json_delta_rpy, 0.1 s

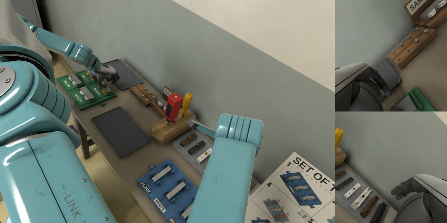R 405 -441 264, 0 0 -100, 100 0 0, 96, tips 15 -12 123, 21 106 124, 4 106 125. L 432 191 42, 0 1 -100, -100 0 0, 12, tips 17 -28 106, 18 -66 108, 7 -44 74. Base. Camera 42 -502 706, 56 44 -71, 73 -66 17

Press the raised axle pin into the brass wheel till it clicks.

{"left": {"position": {"x": 0.4, "y": -0.1, "z": -6.9}, "grip": 0.12}}
